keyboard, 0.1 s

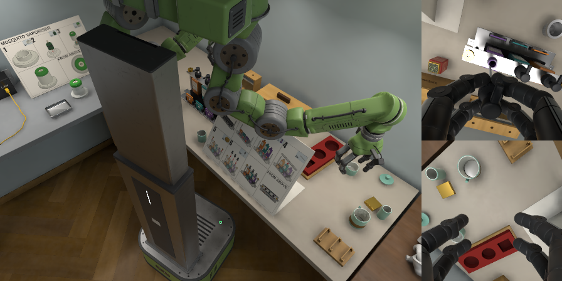R 462 803 598, 0 100 0, -99 0 -10, 56, tips 18 -36 146, 18 36 147, -18 36 147, -18 -36 146. L 33 762 1109, 1 100 1, -84 0 54, 1, tips 19 7 146, 18 -10 146, -18 -14 146, -18 11 147. Base. Camera 1039, -1 75 66, 100 1 0

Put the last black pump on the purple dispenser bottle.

L> f1 s1 x1 index 0 -1 1 middle 0 -1 1 ring 0 1 1
